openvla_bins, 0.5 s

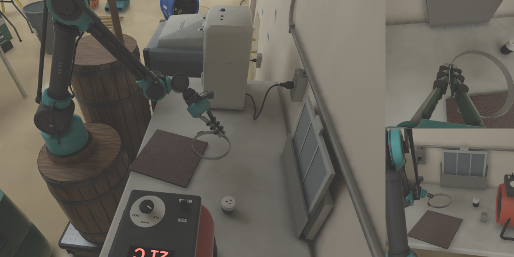R 112 15 1077, 64 76 9, -58 56 -59, 4. Camera 828, -3 -74 -67

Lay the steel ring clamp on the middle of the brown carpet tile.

44 132 128 128 173 169 1
